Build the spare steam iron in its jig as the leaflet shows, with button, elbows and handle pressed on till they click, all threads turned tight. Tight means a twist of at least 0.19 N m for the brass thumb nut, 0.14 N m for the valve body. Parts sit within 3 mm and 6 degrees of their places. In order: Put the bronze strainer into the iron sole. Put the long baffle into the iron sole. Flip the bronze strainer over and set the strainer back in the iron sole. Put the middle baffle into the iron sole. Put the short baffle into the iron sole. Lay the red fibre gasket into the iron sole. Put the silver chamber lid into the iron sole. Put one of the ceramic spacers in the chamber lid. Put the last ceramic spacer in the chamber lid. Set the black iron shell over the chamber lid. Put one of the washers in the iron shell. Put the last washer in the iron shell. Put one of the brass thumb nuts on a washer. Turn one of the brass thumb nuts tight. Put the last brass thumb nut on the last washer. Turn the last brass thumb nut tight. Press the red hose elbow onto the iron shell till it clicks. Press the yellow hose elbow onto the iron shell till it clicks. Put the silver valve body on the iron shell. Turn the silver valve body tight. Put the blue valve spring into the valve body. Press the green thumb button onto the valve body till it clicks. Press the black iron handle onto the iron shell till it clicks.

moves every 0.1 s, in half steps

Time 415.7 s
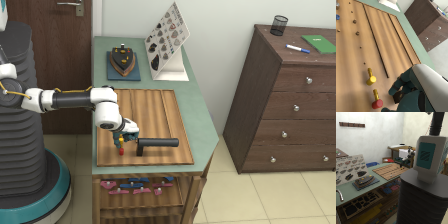C537 R488728491500600501559500581014t515526625i515567625m506543574r490540566l479539559e398676484

R498568504
R496542501
R496524501
R498508501
R498504501
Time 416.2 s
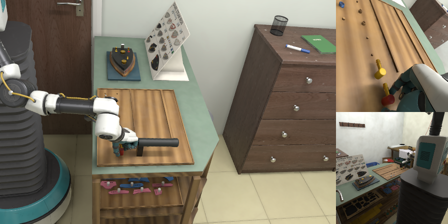C537 R488737491500600500558500582014t515526625i515567625m506543574r490540566l479539559e400679489

R498500501
hold
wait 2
R497494503500502500500
R497492505500504500500
hold
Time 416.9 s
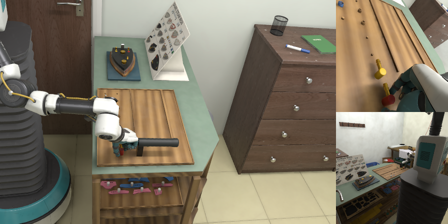C537 R488737491500600500559500581014t515526625i515567625m506543574r490540566l479539559e400679489

hold
hold
Rt500506500i500497501
hold
Rt500506500i500495500
Rt500505500i500493500
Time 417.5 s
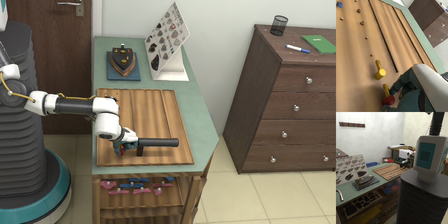C537 R488737491500600500559500581007t515531625i516564626m506543574r490540566l479539559e399679489

Rt500505500i501493500
Rt500502499i500497499
Rt500507498i501493497m500500499r500500499l500500499
Rt501512495i502488495m500500497r500500497l501500497
Rt501514495i502487495
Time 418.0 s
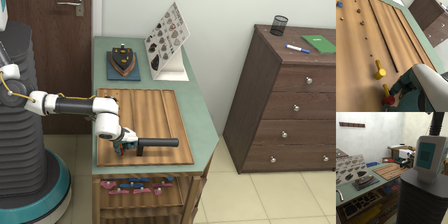C537 R488737491500600500559500581004t515533625i516560625m506544573r490540565l479539558e399679489

Rt502514496m500500497r500500497l501501497
Ri502488496m500500497r500500497
Rm500500497r500500497l500500498
Rm500500497r500500497l500500498
hold
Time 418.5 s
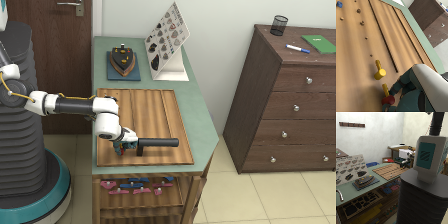C537 R488737491500600500559500581004t515533624i516560625m506544569r490540560l479540554e399679489

R497488503m500500497r500501497l500501498
R496480501
R497466500m500500497l500501498
R498452501m500500497r499501499
R500426503
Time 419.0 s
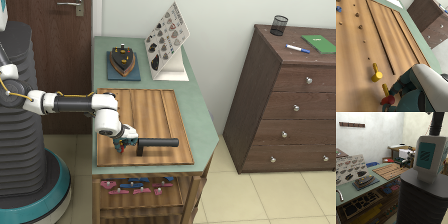C537 R488732491500600500559500581004t515533624i516560625m506544564r490541557l478541551e398678486

R498406504
R503404519500506500500m500501499r500501499
R507422539500514500500
R517452569500526500500
R524476595500536500500
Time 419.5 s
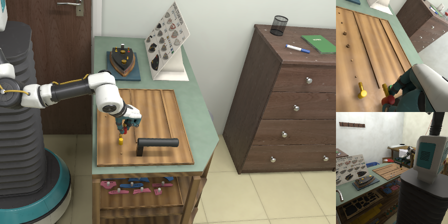C537 R490713498500600500566500575004t515533624i516560625m506545563r490542556l478541551e397676483

R530492612500542500500
R532496612500542500500
R532498612500542500500
R531496610499542498500
R530496612499544498500
